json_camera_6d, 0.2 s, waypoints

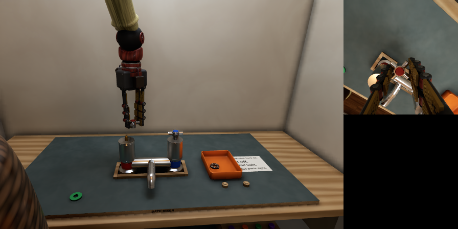R -136 22 747, -3 94 33, 71 -22 67, 35. Base. Camera 448, 3 -94 -34
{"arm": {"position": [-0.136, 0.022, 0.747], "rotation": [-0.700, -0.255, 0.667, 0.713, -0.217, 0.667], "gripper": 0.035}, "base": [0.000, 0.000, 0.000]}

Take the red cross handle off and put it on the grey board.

{"arm": {"position": [-0.136, 0.066, 0.781], "rotation": [-0.655, -0.278, 0.702, 0.755, -0.213, 0.620], "gripper": 0.026}, "base": [0.000, 0.000, 0.000]}
